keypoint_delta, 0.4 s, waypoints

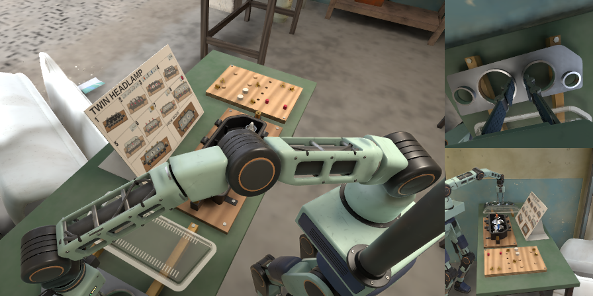R -250 733 172, 0 100 1, -91 -1 42, 26. Base. Camera 765, 5 74 67, 100 -6 0

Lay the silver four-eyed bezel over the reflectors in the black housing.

R515451523493501499509501498
